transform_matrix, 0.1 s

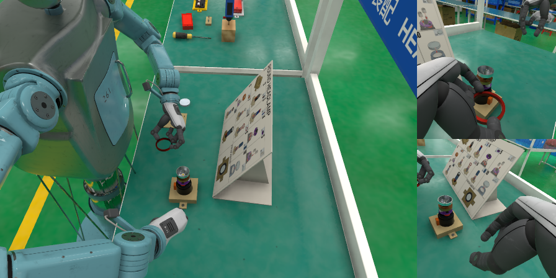R 301 -307 183, -27 40 -88, 83 56 0, 12, tips 16 28 124, 15 66 125, 6 43 74. L 250 -12 130, -42 -62 -66, -82 57 0, 29, tips 16 -17 107, 16 -79 108, 6 -45 62. Base. Camera 414 -670 904, -2 67 -75, 100 4 1
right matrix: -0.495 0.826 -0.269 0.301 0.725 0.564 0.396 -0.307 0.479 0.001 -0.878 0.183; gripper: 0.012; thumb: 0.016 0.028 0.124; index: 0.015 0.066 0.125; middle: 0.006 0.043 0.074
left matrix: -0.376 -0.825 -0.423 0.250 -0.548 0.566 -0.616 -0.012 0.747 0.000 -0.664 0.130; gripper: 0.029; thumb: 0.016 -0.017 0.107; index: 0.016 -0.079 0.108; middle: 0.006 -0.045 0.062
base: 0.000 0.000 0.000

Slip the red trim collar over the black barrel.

right middle: 0.007 0.044 0.074
left matrix: -0.285 -0.903 -0.321 0.280 -0.600 0.430 -0.675 -0.051 0.747 0.000 -0.664 0.141; gripper: 0.014; thumb: 0.015 -0.026 0.104; index: 0.018 -0.068 0.105
